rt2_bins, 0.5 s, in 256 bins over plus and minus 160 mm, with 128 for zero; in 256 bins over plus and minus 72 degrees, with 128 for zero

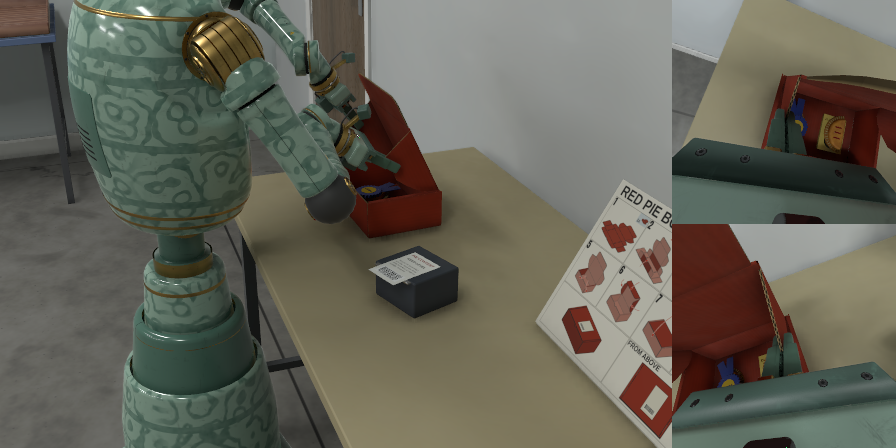R 459 -100 938, 83 -19 -53, -26 -96 -5, 2. L 496 131 963, 57 -8 -82, -9 -100 3, 2. Base. Camera -444 -1625 1638, 40 81 -43, 89 -46 -2

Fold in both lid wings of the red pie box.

0 114 128 102 117 100 135 254 107 134 102 127 98 122 186 128 128 128
